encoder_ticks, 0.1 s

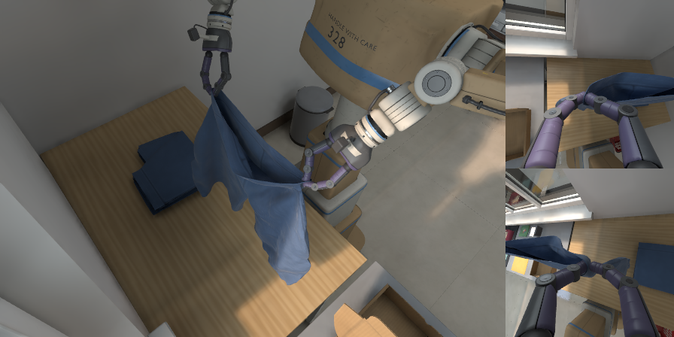R joints 128 39 -120 120 -40 -2 -100, 458 -139 551, 47 44 -77, 16 -90 -42, 0, tips 0 -9 143, 0 6 142. L joints 123 47 -108 127 -59 -11 -99, 454 199 551, 58 -28 -77, -8 -95 29, 0, tips 0 1 141, 0 -9 148. Torso joints 762. Base. Camera 833 445 1157, -40 -44 -80, -78 63 4
3502,2497,688,3410,1595,2030,909,0,0,-9,143,0,6,142,3446,2578,823,3494,1382,1921,927,0,0,1,141,0,-9,148,762,0,0,2048

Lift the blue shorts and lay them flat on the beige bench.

3503,2497,688,3410,1595,2031,908,0,0,15,127,0,-29,117,3446,2577,823,3494,1382,1922,927,0,0,-21,126,0,37,110,762,0,0,2048
